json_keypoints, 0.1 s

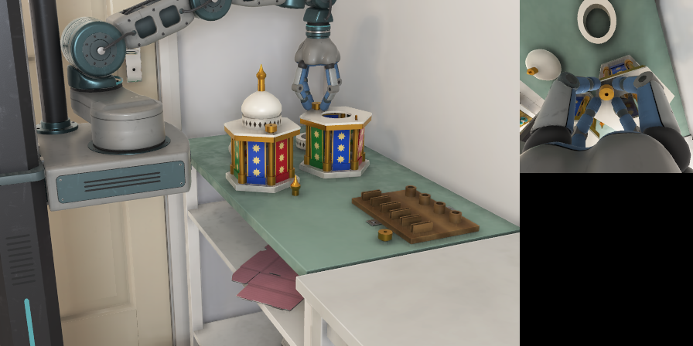R 566 214 915, 0 0 -100, 22 -97 0, 35, tips 0 -27 158, 27 0 157, 0 27 157, -27 0 157. Base. Camera -173 -1286 1304, 34 88 -33, 93 -37 -1
{"arm": {"points": [566.1, 214.1, 1034.7, 560.0, 240.8, 914.7, 572.2, 187.5, 914.6], "thumb": [0.0, -26.6, 157.6], "index": [27.0, 0.0, 156.9], "middle": [0.0, 27.1, 157.1], "ring": [-26.9, 0.0, 157.2]}, "base": [0.0, 0.0, 0.000]}

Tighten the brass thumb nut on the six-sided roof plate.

{"arm": {"points": [566.2, 214.3, 1035.5, 548.7, 235.5, 915.6, 583.5, 193.1, 915.5], "thumb": [0.0, -26.5, 157.6], "index": [27.5, 0.0, 156.9], "middle": [0.0, 28.0, 156.7], "ring": [-27.5, 0.0, 157.1]}, "base": [0.1, 0.0, 0.000]}
